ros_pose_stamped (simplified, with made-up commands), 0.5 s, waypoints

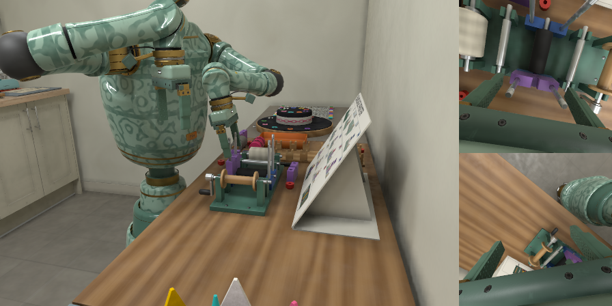R 363 -330 260, 0 0 -100, -90 43 0, 110. L 360 -70 122, 21 6 -98, 27 -96 0, 102. Base. Camera 883 -932 424, -50 81 -30, 85 52 -3
right_pose: {position: {x: 0.3627, y: -0.3304, z: 0.2601}, orientation: {x: -0.532, y: 0.847, z: -0.001, w: 0.000}}
right_gripper: {position: 0.1100}
left_pose: {position: {x: 0.3596, y: -0.0701, z: 0.1220}, orientation: {x: -0.985, y: -0.135, z: -0.107, w: 0.016}}
left_gripper: {position: 0.1024}
base: {forward: 0.0000, left: 0.0000, turn_left: 0.000}

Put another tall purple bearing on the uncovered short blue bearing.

right_pose: {position: {x: 0.3627, y: -0.3301, z: 0.2600}, orientation: {x: -0.532, y: 0.847, z: -0.001, w: 0.000}}
left_pose: {position: {x: 0.3752, y: -0.0555, z: 0.2295}, orientation: {x: -0.986, y: -0.133, z: -0.100, w: 0.012}}
base: {forward: 0.0001, left: -0.0001, turn_left: 0.000}
